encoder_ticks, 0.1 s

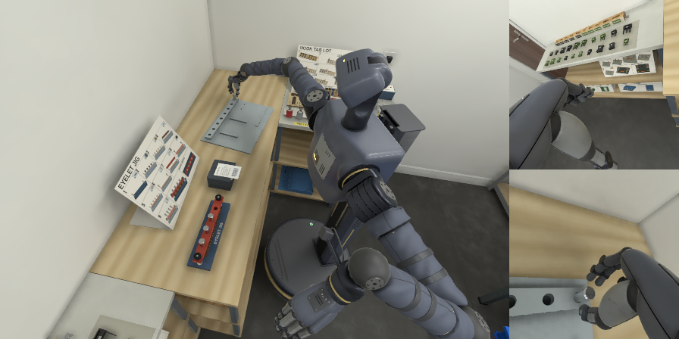R joints 65 90 -98 48 99 -31 23, 332 -862 75, 0 0 -100, 50 -86 0, 36, tips 15 21 125, 24 72 126, 6 73 125, -10 40 66, -21 40 59. L joints 126 111 -89 136 -98 94 -144, 328 442 316, 0 0 -100, -97 -26 0, 96, tips 15 12 123, 21 -106 124, 4 -106 125, -13 -107 122, -28 -104 102. Torso joints 699. Base. Camera 475 560 990, -13 -64 -76, -98 17 2
2787,3073,932,2592,3173,1699,2307,36,15,21,125,24,72,126,6,73,125,-10,40,66,-21,40,59,3477,3313,1030,3592,934,3114,411,96,15,12,123,21,-106,124,4,-106,125,-13,-107,122,-28,-104,102,699,0,0,2048

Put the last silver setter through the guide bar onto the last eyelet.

2774,3064,923,2583,3191,1715,2305,36,15,21,125,24,72,126,6,72,125,-10,40,66,-21,40,59,3477,3314,1030,3592,934,3114,411,96,15,12,123,21,-106,124,4,-106,125,-13,-107,122,-28,-104,102,699,0,0,2048
